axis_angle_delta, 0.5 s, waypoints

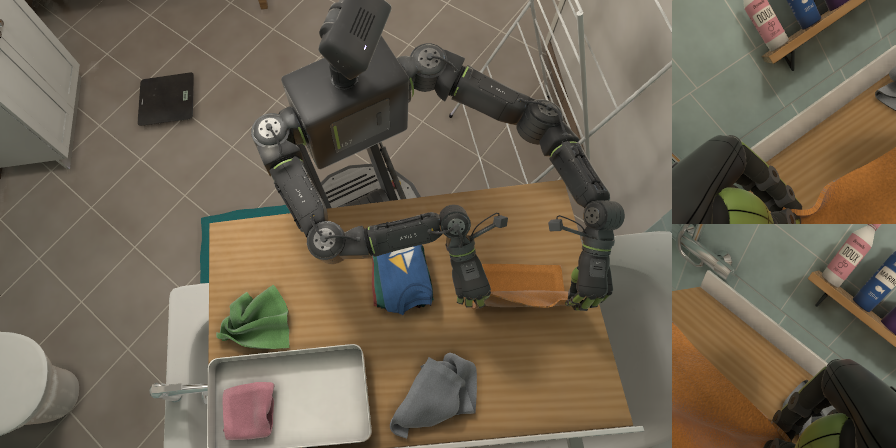R 607 68 967, 24 3 -97, 95 -20 23, 0, tips 17 37 124, 22 52 126, 8 50 127, -13 47 122, -28 49 109. L 710 258 966, 21 -26 -94, -84 45 -31, 0, tips 15 -43 125, 21 -50 125, 5 -53 128, -13 -47 122, -28 -49 110. Base. Camera 805 -252 2248, -38 6 -92, 41 90 -11

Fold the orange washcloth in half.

right position: -3.0 1.8 -1.3; rotation: -0.19 -0.98 0.00 7.8; thumb: 0.4 3.9 -2.2; index: -0.3 -2.3 -1.1; middle: -0.3 -1.3 -0.7; little: 0.0 0.0 0.0
left position: -3.0 1.7 -1.4; rotation: -0.70 -0.32 -0.64 8.5; thumb: 0.6 -3.9 -2.2; index: -0.2 2.0 -1.1; middle: 0.0 1.6 -0.9; ring: 0.0 0.0 0.0; little: 0.0 -0.1 0.0
base: 0.0 0.0 0.0
